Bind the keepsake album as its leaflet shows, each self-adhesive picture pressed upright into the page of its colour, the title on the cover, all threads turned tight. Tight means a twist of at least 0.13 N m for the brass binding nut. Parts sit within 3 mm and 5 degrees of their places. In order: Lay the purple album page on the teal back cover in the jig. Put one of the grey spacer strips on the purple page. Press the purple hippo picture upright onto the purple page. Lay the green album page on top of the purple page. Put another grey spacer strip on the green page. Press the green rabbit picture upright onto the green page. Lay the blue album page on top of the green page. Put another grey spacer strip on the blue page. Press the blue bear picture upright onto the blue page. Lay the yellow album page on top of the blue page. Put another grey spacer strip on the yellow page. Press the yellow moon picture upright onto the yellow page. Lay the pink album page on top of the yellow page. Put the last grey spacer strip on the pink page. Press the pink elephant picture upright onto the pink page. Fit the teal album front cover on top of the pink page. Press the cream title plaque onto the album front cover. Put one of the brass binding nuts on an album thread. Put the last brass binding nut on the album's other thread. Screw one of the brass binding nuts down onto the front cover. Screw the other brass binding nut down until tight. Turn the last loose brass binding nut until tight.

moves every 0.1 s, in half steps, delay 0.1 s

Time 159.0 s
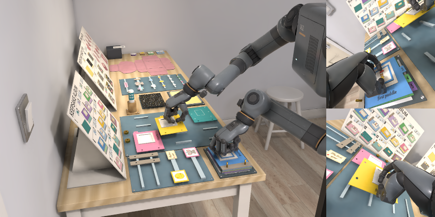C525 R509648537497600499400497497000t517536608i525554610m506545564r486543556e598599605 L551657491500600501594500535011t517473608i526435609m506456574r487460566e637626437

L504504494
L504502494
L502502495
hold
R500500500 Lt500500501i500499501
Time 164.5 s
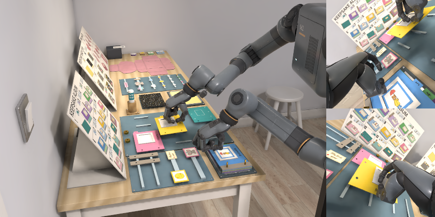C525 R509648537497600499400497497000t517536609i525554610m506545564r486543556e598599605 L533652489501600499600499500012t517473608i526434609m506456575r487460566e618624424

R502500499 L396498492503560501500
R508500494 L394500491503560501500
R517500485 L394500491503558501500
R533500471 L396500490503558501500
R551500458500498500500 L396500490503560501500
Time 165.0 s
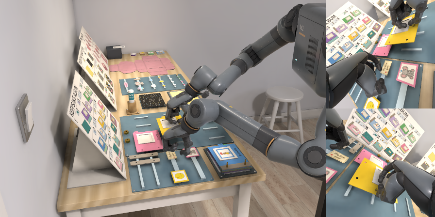C525 R511648535497600499400497497000t517536609i525554610m506545564r486543556e598600604 L505652487501600499585499447012t517473608i526434609m506456575r487459566e595614416

R566500447 L394498491503558501500
R575500438499500503500e515524484 L396498490501556502500
R577502435499500503500 L408502493500550500500
R578502436 L424504494502542499500
R580500436500498500500 L447508496503530501500
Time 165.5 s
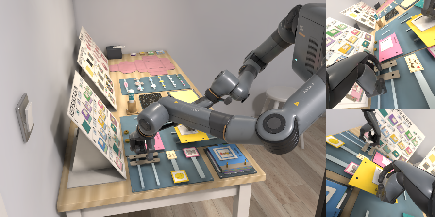C525 R530648519495600498400495497000t517536609i525554610m506545564r486543556e602606601 L479653485501600499548499412012t517473608i526434609m506456575r487459566e569597422

R579500434501498502500 L470510497501518502500
R579500434e509528463 L488506499499508503500
R577500435499500503500e508526461 L497502499
R569500441e508526461
R557502453 L500502500500500500500
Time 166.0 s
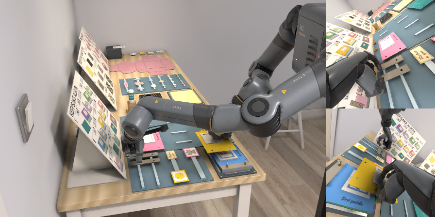C525 R551648502493600498400493496000t517536609i525554610m506545564r486543556e606614591 L473654485500600500537500407012t517473608i526434609m506456575r487459566e561590433

R540500468 L500500500
R524500480
R511500490
hold
hold
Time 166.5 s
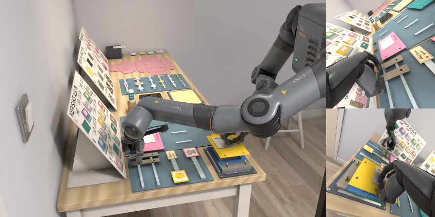C525 R559648496493600498400493496000t517536609i525554610m506545564r486543556e607618585 L473654485500600500537500407012t517473608i526434609m506456575r487459566e561591433

hold
R503502492 L500504500
R505504482 L500508500500502500500
R505506478 L500512500
R504506480502500499500 L500516500
R503506488 L500516500
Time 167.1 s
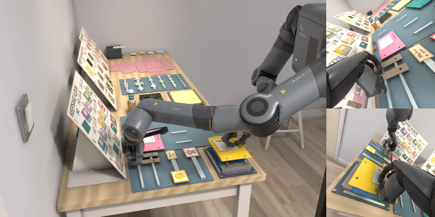C525 R560649492494600498400493496000t517536609i525554610m506545564r486543556e607619582 L473657485500600500536500407012t517473608i526434609m506456575r487459566e561591434

R501506493 L500512500
R501506497 L501508502
R502508499 L501504502
R500512500
R500512500
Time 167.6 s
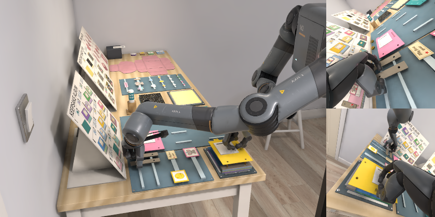C525 R560651491494600498400494496000t517536609i525554610m506545564r486543556e607620580 L473659485500600500536500407012t517473608i526434609m506456575r487459566e561591435

L500500500
hold
hold
R501508502
R500516500
R500516500
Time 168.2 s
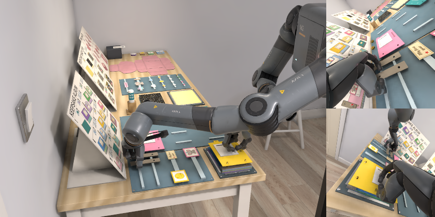C525 R560653491494600498400494496000t517536609i525554610m506545564r486543556e608620580 L473659485500600500536500407012t517473608i526434609m506456575r487459566e561591435

R500510500t505518489i499482487e497496504
Rt502507497i500493496e497496504
R500502500t500499500i500501500
Rt500498500
Ri500503500
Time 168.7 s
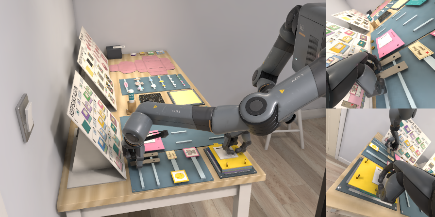C525 R560656491494600498400494496000t517536608i525554610m506545564r486543556e608619580 L473659485500600500536500407012t517473608i526434609m506456575r487459566e561591436

Rt500497500i500503500
Rt500494500i501507500m500500502r500499502
Rt500494499i500505499m500499505r500499505
Rt500495499m500498507r500499505
Rt500499499m500499507r500499505
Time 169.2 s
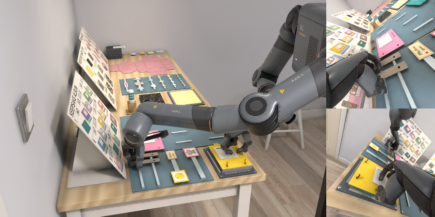C525 R560656491494600498400494496007t517529607i525561609m506544568r487542561e608619580 L473659485500600500536500407012t517473608i526434609m506456575r487459566e561591436

R500498500t500502500m500500506r500499505 Lt500497500i500503500
R500488500r500499504 Lt500495500i500505500
R498480501i500499500r500499503 Li500505500
R489480505t500501500 Li500505500
R475486512t500501500m500500501 Lt500499499i499504498
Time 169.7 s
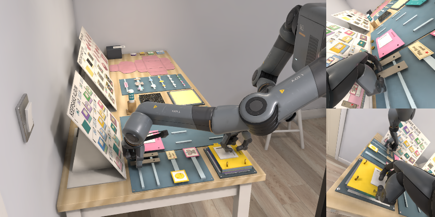C525 R560653491494600498400494496005t517531607i525561609m506543574r487540566e607619580 L473659485500600500536500407007t517470608i525438610m506456575r487459566e561591436

R451492523500502500500 Lt501490495i499512493m500500498r500500498
R430498531499502498500e474484519 L500500500t503481489i499518487m500500497r500500497
R416500538e468478522 L500490500t504478487i499520486m500500497
R407498542e470476521 L502476499t504476487i498522486m500500497r500500497
R404498545500502500500e471476518 L514458498m500500497r500500497
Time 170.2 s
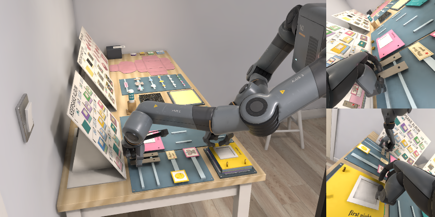C525 R543652498495600498400495497004t517532607i525560609m506543575r487540566e602616584 L473658485500600500536500407007t517471608i525439609m506456571r487459564e561591435

R406498545e467476515 L535450494m500500497
R405498543502500499500 L562462491t504476486m500500497r500500497
R405498543502500499500 L583480487
R405498543 L600494486501500497500m500500497r500499497
R406498545500502500500 L606500485
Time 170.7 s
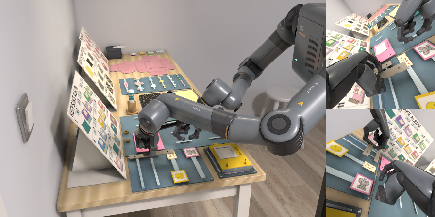C525 R516652510496600500400496498004t517532607i525560609m506543575r487540566e593610588 L487649483499600500536500407007t517471609i525439610m506456567r487459559e570595418

R406498545e464472499 L610500485m500500497r500499498e572512428
R408500544e463472496 L610500485
R415502540e467476491 L610502485501498497500
R430506533500502500500e472482487 L609502484
R451510523 L609500484
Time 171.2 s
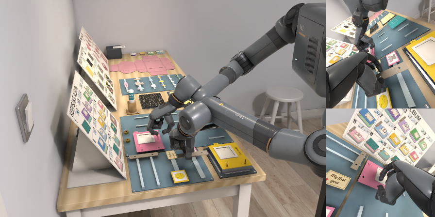C525 R492652521497600500400497498004t517532607i525560609m506543575r487540566e584603586 L517649479500600500538500407007t517471609i525439610m506456564r487458557e590599400

R471514514 L608500484
R487510506 L600500486499500498500
L585500488
L561500493
R500500500 L536500496
